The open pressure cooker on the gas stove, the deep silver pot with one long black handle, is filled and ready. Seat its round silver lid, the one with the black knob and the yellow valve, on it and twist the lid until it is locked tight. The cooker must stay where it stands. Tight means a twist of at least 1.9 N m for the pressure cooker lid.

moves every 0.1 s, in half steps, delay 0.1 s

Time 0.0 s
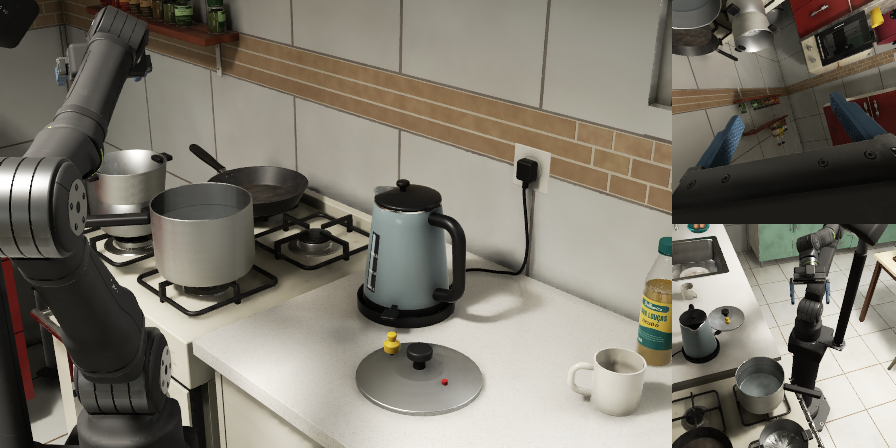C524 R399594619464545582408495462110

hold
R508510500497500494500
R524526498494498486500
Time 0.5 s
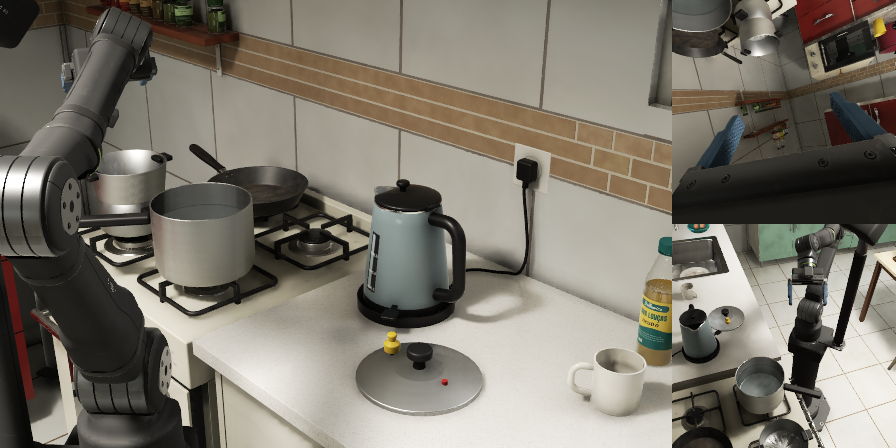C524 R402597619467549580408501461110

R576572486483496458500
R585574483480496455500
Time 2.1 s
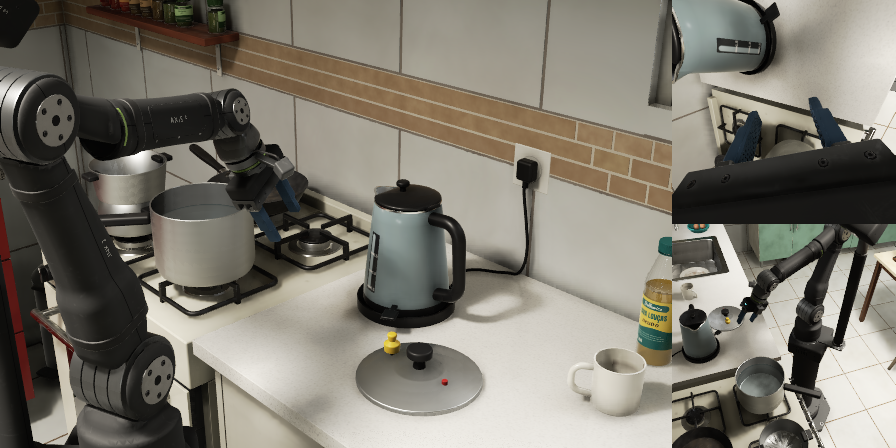C524 R476657606539590520460537416061

R588560466467478487500
R583556459470476490500
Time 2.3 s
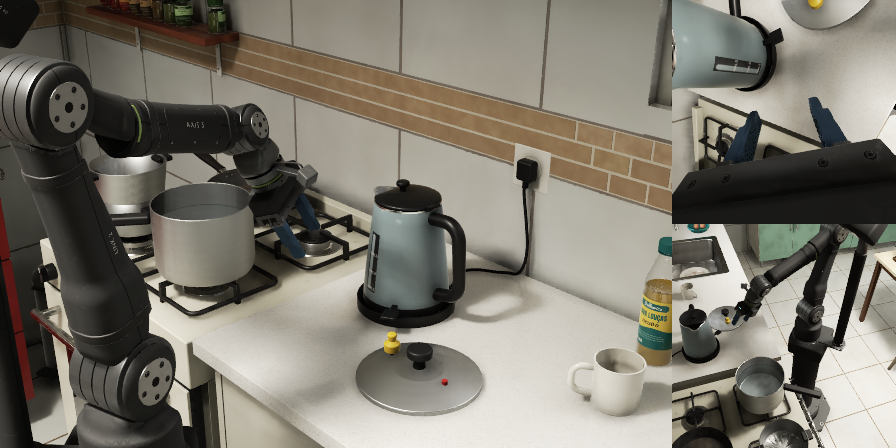C524 R485663603543590512469527409061

R582550449473476493500
R580544439475478494500
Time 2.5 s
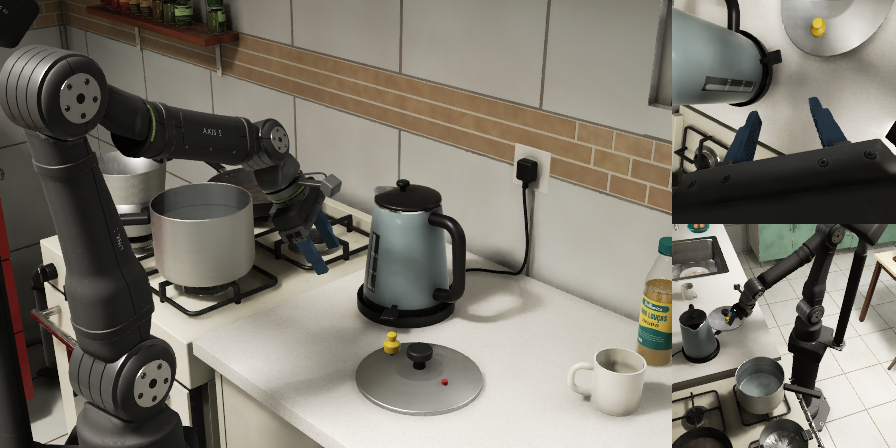C524 R494669598544589507478519404061

R578536430477480497500
R572528425482482499500
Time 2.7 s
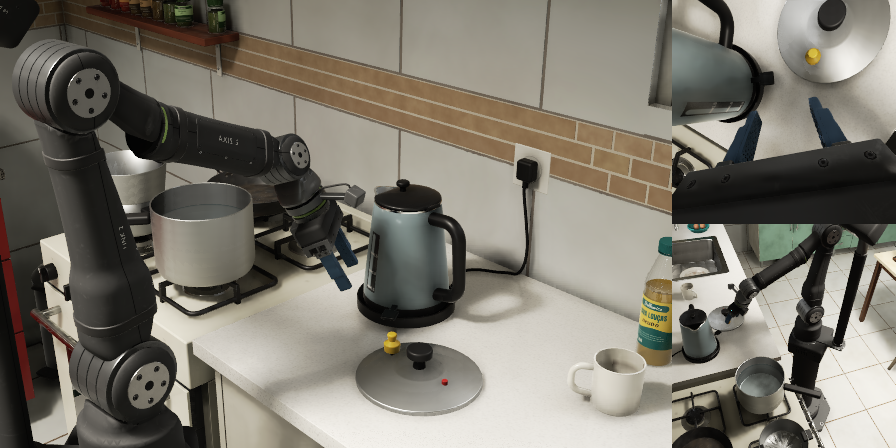C524 R502674591545589502485510402061

R569520419487484499500
R563510416492486497500
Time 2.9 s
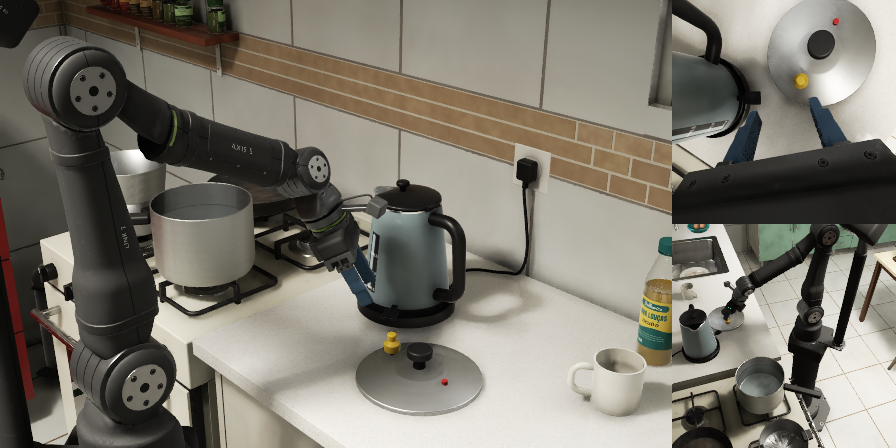C524 R510676583545590500492504400061

R559502418494488494500
R549498428496492493500
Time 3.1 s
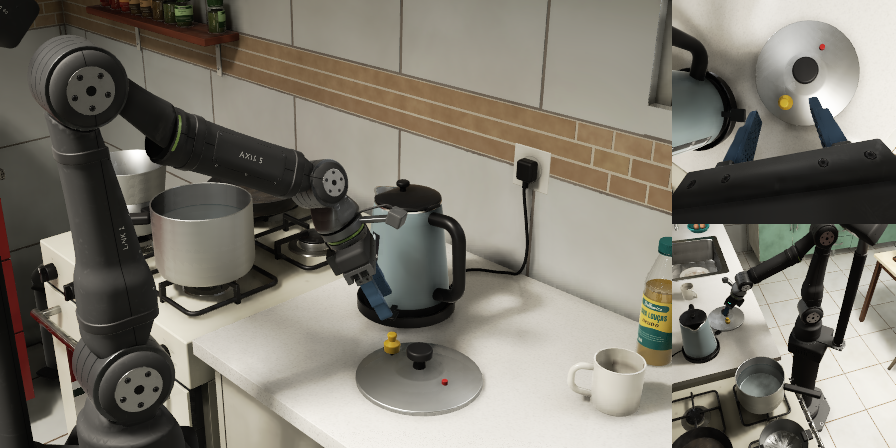C524 R516677574545589500497501400061

R539500440499496493500
R530504462499498496500
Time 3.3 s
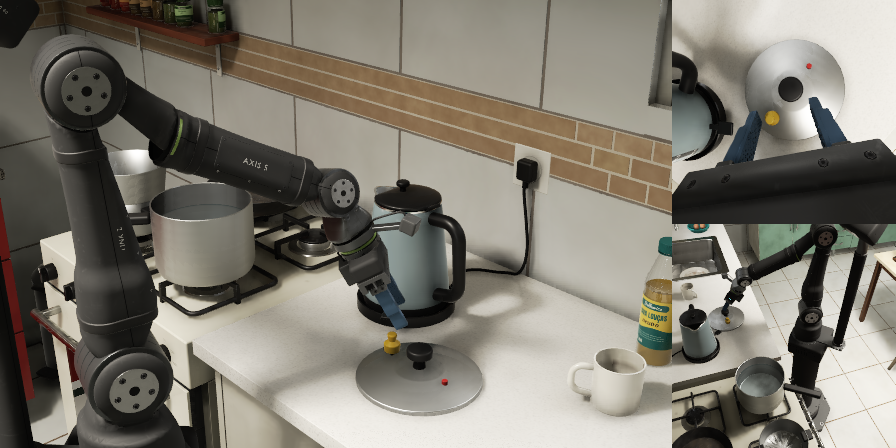C524 R521677567547588500500500400061

R517506480
R508504494500500497500
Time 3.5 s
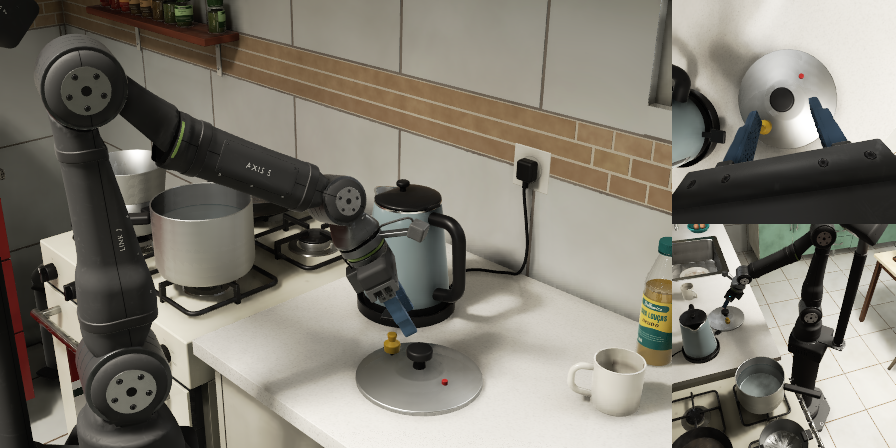C524 R523678564548588500500500400061

R501500499
hold
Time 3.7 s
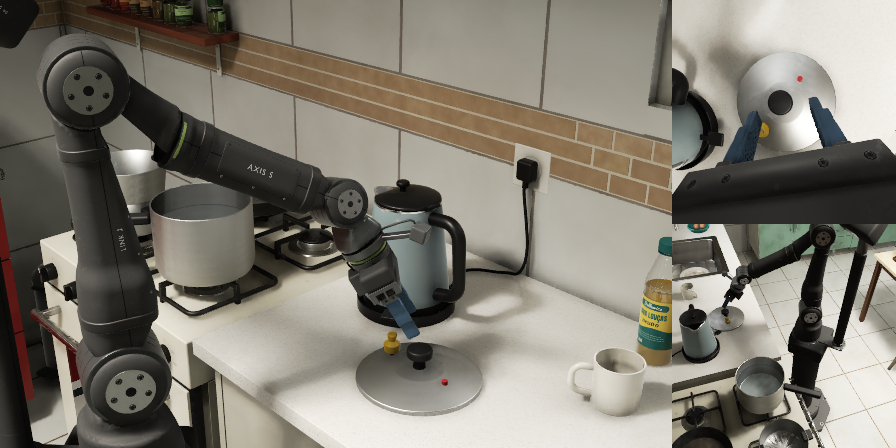C524 R524678563549587500500500400061

hold
R500510503
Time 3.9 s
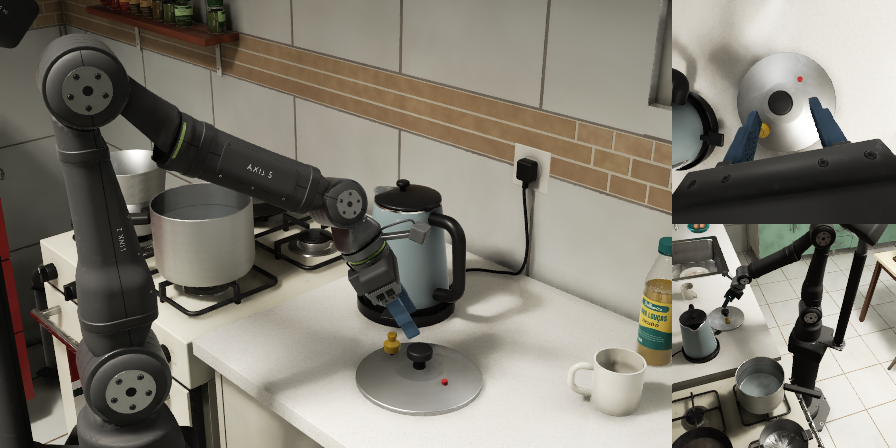C524 R524678563549587500500500400061

R503524506
R507540510
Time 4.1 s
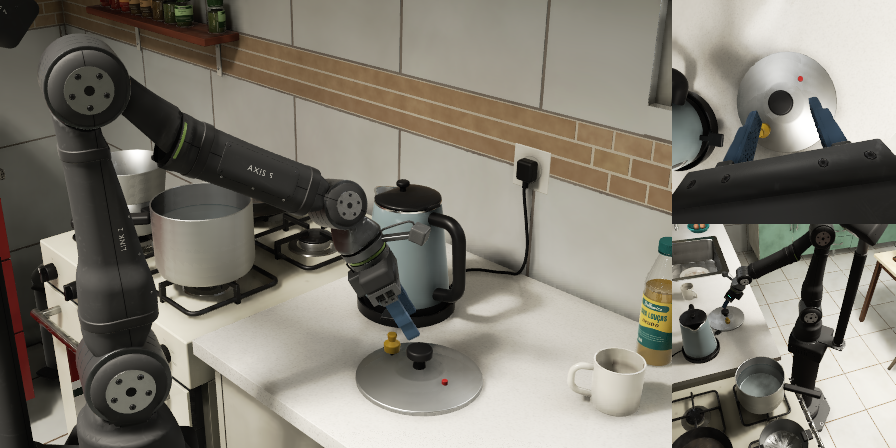C524 R524679564549587500500500400061

R509550511
R511550511
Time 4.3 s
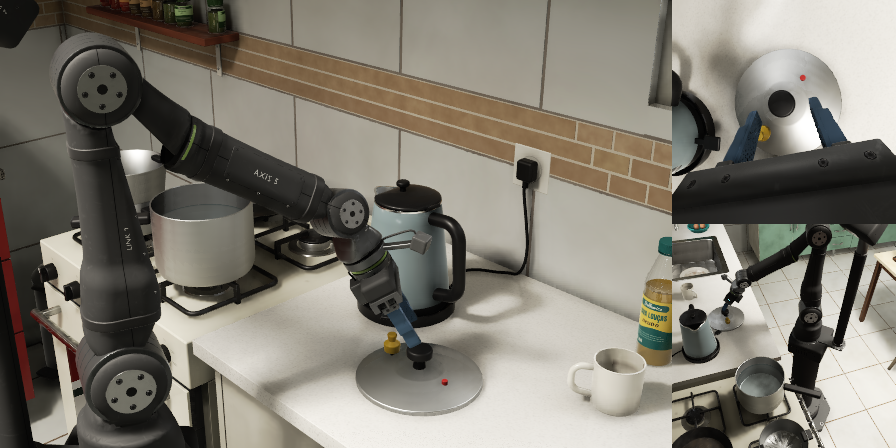C524 R525684565549587500500500400061

R513542507
R517540503
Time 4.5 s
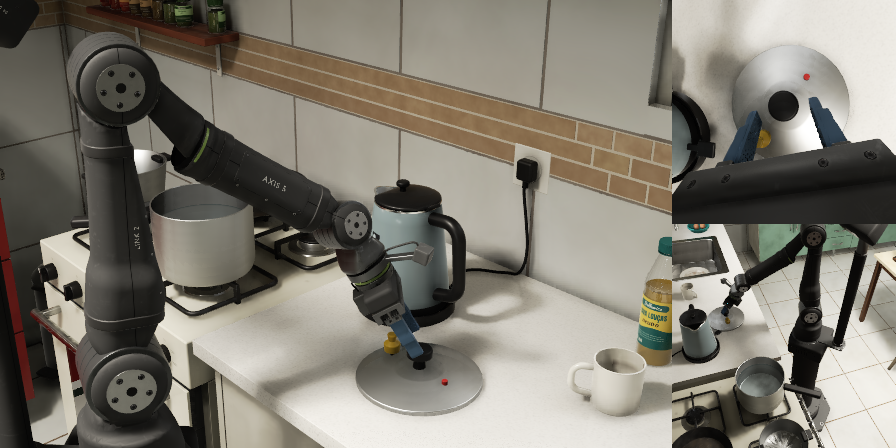C524 R526689566549587500500500400061

R518536501
R517532500
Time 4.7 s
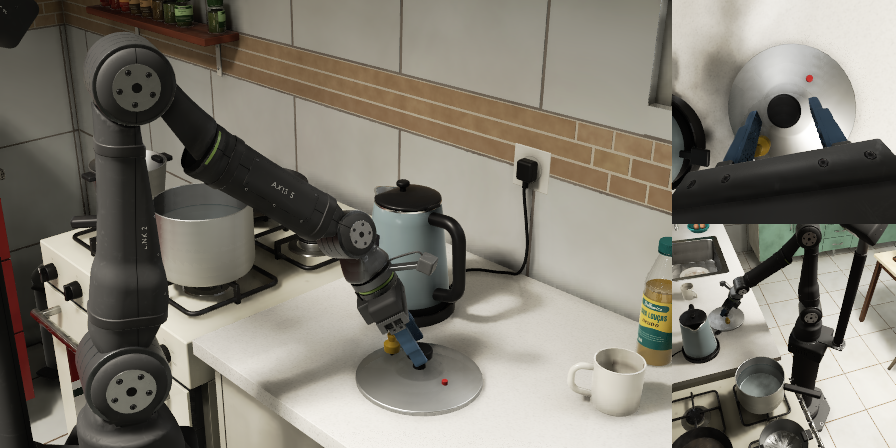C524 R528693566549587500500500400061

R511522500
R508514500
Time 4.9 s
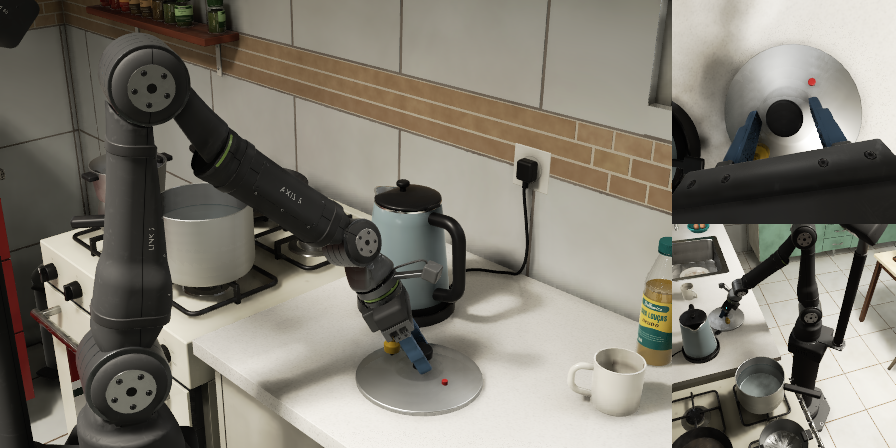C524 R529696566549587500500500400061

hold
hold
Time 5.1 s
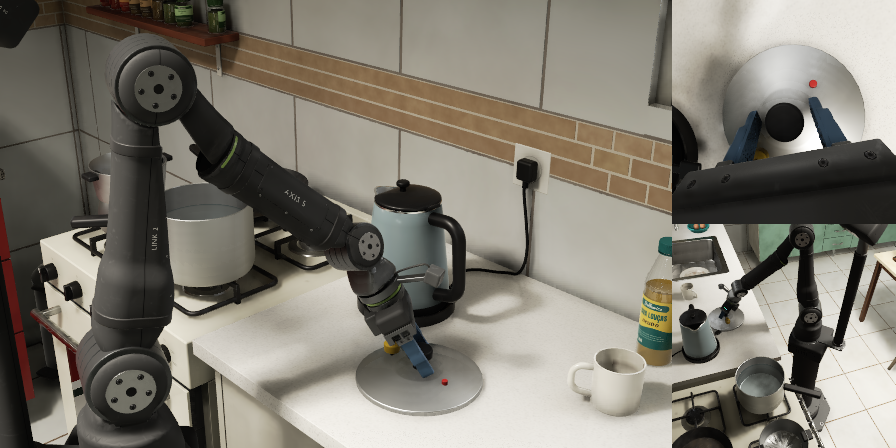C524 R530697566549587500500500400061

R499498499500500500460
R500500500500500500460
